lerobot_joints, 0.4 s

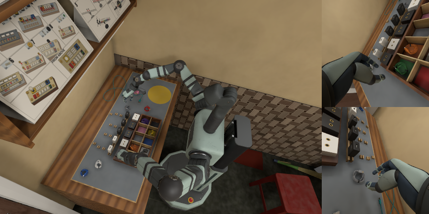R joints 122 40 34 83 18 -23 -73, 603 -253 85, 0 0 -100, 76 65 0, 16, tips 12 20 104, 13 59 105, 5 37 62, -8 34 55. L joints 151 36 21 125 21 4 -39, 478 191 126, 1 0 -100, -92 40 -1, 14, tips 12 -21 105, 13 -58 105, 5 -37 62, -8 -34 55. Torso joints 639. Base. Camera 292 559 1224, 4 -59 -81, -97 -21 10
{"right_j1.pos": 122.4, "right_j2.pos": 40.1, "right_j3.pos": 34.0, "right_j4.pos": 82.6, "right_j5.pos": 18.1, "right_j6.pos": -23.3, "right_j7.pos": -73.5, "right_grip.pos": 20, "right_thumb_x.pos": 12.4, "right_thumb_y.pos": 19.9, "right_thumb_z.pos": 104.3, "right_index_x.pos": 12.7, "right_index_y.pos": 59.4, "right_index_z.pos": 105.0, "right_middle_x.pos": 5.2, "right_middle_y.pos": 37.0, "right_middle_z.pos": 61.8, "right_ring_x.pos": -8.1, "right_ring_y.pos": 33.7, "right_ring_z.pos": 55.3, "left_j1.pos": 150.7, "left_j2.pos": 36.1, "left_j3.pos": 20.5, "left_j4.pos": 125.2, "left_j5.pos": 20.7, "left_j6.pos": 3.9, "left_j7.pos": -39.4, "left_grip.pos": 18, "left_thumb_x.pos": 12.5, "left_thumb_y.pos": -20.7, "left_thumb_z.pos": 104.9, "left_index_x.pos": 13.1, "left_index_y.pos": -58.0, "left_index_z.pos": 105.0, "left_middle_x.pos": 4.8, "left_middle_y.pos": -36.9, "left_middle_z.pos": 61.9, "left_ring_x.pos": -8.4, "left_ring_y.pos": -33.9, "left_ring_z.pos": 55.3, "t1.pos": 638.8, "forward.pos": 0.0, "left.pos": 0.0, "turn_left.pos": 0.0}

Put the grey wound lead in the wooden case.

{"right_j1.pos": 122.3, "right_j2.pos": 40.1, "right_j3.pos": 34.0, "right_j4.pos": 82.6, "right_j5.pos": 18.1, "right_j6.pos": -23.3, "right_j7.pos": -73.5, "right_grip.pos": 20, "right_thumb_x.pos": 12.5, "right_thumb_y.pos": 19.8, "right_thumb_z.pos": 104.3, "right_index_x.pos": 12.8, "right_index_y.pos": 58.6, "right_index_z.pos": 105.4, "right_middle_x.pos": 4.7, "right_middle_y.pos": 37.7, "right_middle_z.pos": 61.1, "right_ring_x.pos": -8.1, "right_ring_y.pos": 33.6, "right_ring_z.pos": 54.9, "left_j1.pos": 158.4, "left_j2.pos": 38.6, "left_j3.pos": 13.4, "left_j4.pos": 120.0, "left_j5.pos": 29.1, "left_j6.pos": 1.0, "left_j7.pos": -28.6, "left_grip.pos": 18, "left_thumb_x.pos": 12.5, "left_thumb_y.pos": -20.7, "left_thumb_z.pos": 104.9, "left_index_x.pos": 12.9, "left_index_y.pos": -58.0, "left_index_z.pos": 105.0, "left_middle_x.pos": 4.7, "left_middle_y.pos": -37.0, "left_middle_z.pos": 62.1, "left_ring_x.pos": -8.4, "left_ring_y.pos": -33.9, "left_ring_z.pos": 54.5, "t1.pos": 638.7, "forward.pos": 0.0, "left.pos": 0.0, "turn_left.pos": 0.0}
